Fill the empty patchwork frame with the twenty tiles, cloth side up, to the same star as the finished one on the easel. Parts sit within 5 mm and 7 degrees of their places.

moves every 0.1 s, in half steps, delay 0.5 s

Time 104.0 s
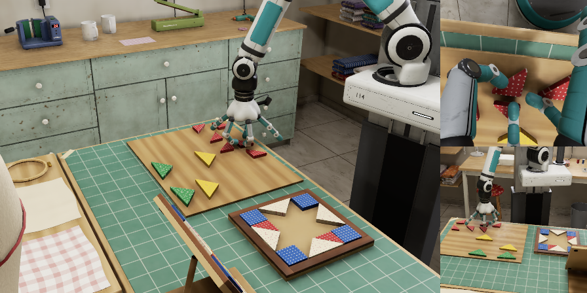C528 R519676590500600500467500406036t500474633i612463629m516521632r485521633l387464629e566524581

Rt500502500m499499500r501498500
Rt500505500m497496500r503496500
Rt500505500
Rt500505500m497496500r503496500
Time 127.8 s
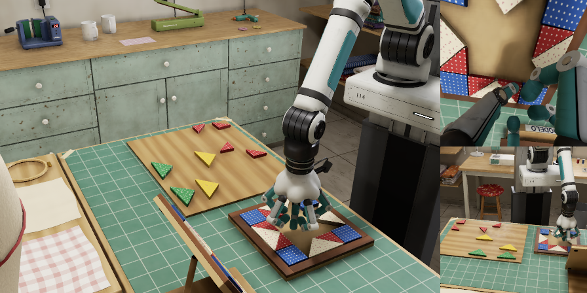C528 R543666469500600500476500403023t500497648i527491612m516522611r484522611l474492612e586527521

Ri508497493
Rt500495498l495499496
R500494506t500507499i504499497m498498500r502497500l495499496
R498486510t500512499m496495500r504494500
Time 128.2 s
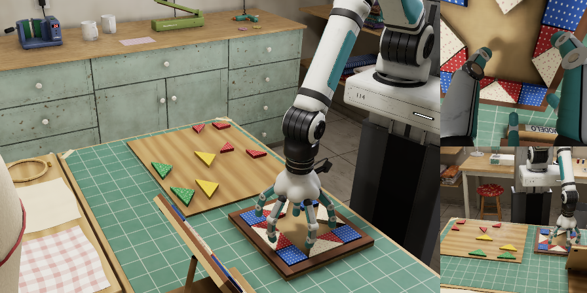C528 R543666469500600500476500403131t500428653i594469642m544560648r457560649l407470642e586527521

R492484530500496500500t500512500m495492500r506492500
R482490558500492500500t500509500m494492500r506492500
R475498582500484500500t500506500m494491500r506491500
R471498594500474500500t500504500m494491500r506491500
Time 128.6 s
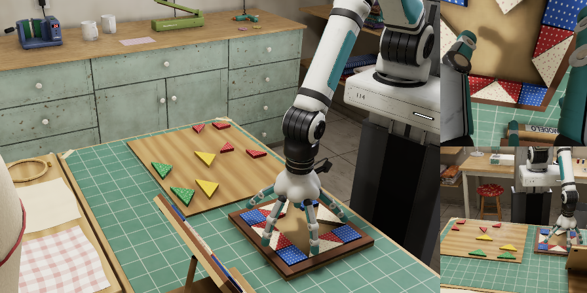C528 R543666469500600500476500403158t500410647i612463630m552573647r448572647l390464631e586526521

R471498600500468500500t500504500m494491500r506491500
R471498598500466500500t500505500m494491500r506491500
R471500598502464500500t500506500m493491500r506491500
R471498598502462500500t500507500m493491500r507491500
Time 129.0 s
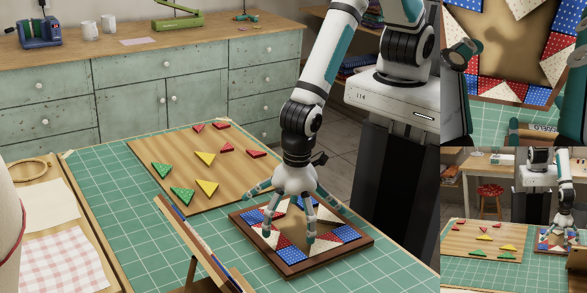C528 R540664477500600500480500402137t500425647i613463629m546563647r455563647l388464629e585523527

R471498598502462500500t500508500m493491500r507491500
R471498598500464502500t500508500m493491500r507491500
R473498598500464502500t500508500m493491500r507491500
R473498598502462500500t500508500m493490497r507491496
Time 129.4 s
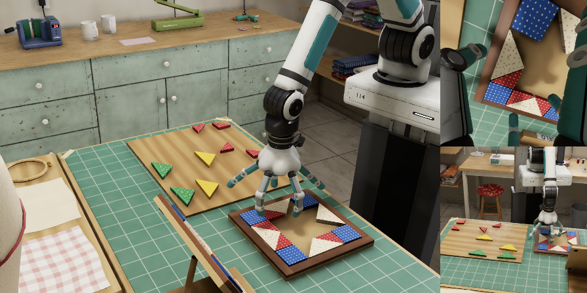C528 R535664495500600499500499400119t500430647i613463629m539554647r461553647l387464629e582520535

R471500596502462500500t500509500m493490493r507490492
R471500596500464500500t500509500m493490489r507491489
R473498598500464500500t500510498m494491489r506491489
R473498598502462502500t500511494m494492492r506492493
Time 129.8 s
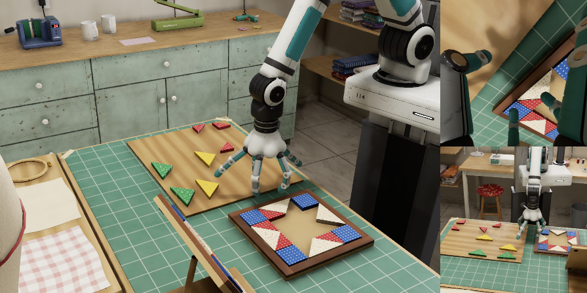C528 R527664519500600499531499405092t500441647i613463629m530542647r470541647l387464629e579517547

R471498596502462502500t500511490m498497496r502497496
R471498596502464500500t500511488m498498499r502497499
R473500596502464500500t500510492m498497500r502497500
R473500596500464500500t500509497m500499500r500499500
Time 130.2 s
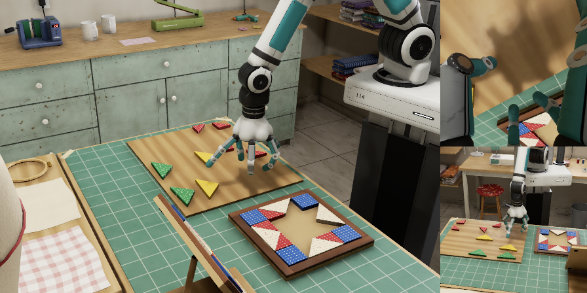C528 R522664537501600499553499415067t500450647i613463629m522530640r478530640l387464629e576517554

R473506592500464502500t500502501i499500501m497496498r503496498l502500502
R477514586502464502500t500496501i499500500m499499500r501499500l499500500
R483520570502470500500t500498498
R488518546502480500500t500503498i501500499
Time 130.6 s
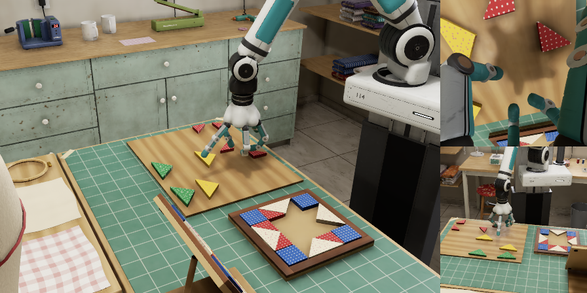C528 R515664557500600500574499433047t500465637i613463629m517524633r483524632l387464629e573518564

R494512522500488500500t500509496i502500498m498497498r502497498l501500501
Rt500513494i501500500m495493495r505493495l503501503
Rt500501500i503499497m500499500r499500500l499499499
R502498500m502502502r498503502
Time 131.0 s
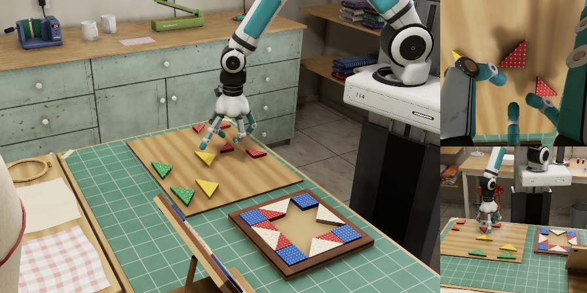C528 R509666579500600500590500457039t500469635i611464631m515521632r485521632l387463629e568522576

Rm503504503l498499498
hold
hold
R504498498
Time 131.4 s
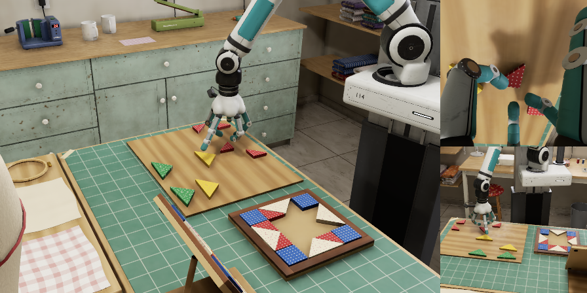C528 R507669583501600500593499465029t500477630i609465633m514519631r487518631l389464631e566523577

hold
hold
hold
R502516500
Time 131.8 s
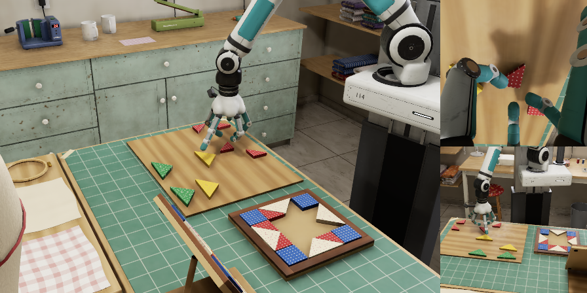C528 R507669583501600500593499464036t500474632i612464629m515521633r485521632l387463629e566523577

R504534500500502502500
R502536500
R502528500
R502518500
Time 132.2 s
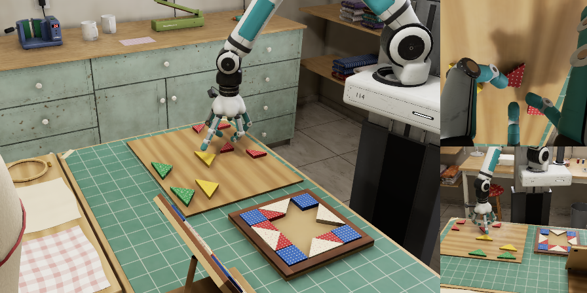C528 R507669583501600500593499464036t500474632i613464629m515521633r485521632l387463629e566523577

R504512500
hold
hold
hold
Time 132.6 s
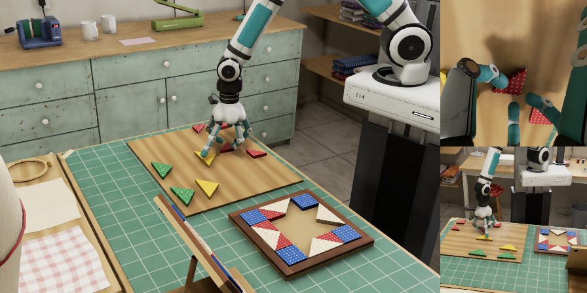C528 R507676583500600500593500463036t500474632i613464629m515521633r485521632l387463629e562527577

R502498500t500504500m498497500r502497500
Rt500505500m497496500r503496500
Rt500505500m497496500
Rt500504500m497496500r503496500
Rt500504500m497496500r503496500
Rt500499500m499499500r500499500
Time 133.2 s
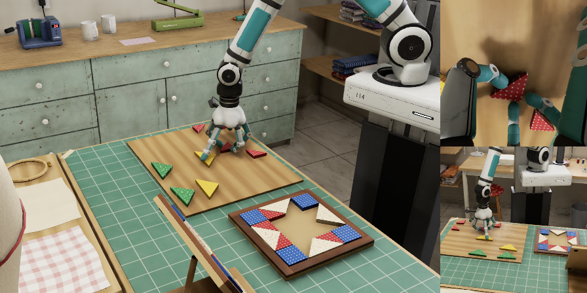C528 R508678583500600500593500463036t500474632i613464629m515521633r485521632l387463629e561528577

Rt500501498i497501503m498498498r501498498l502501502
Ri494502505l504501504
R502490500t500503498i494502505m498498498r502498498l505502505
R502474500t500503499i494502505l505502505
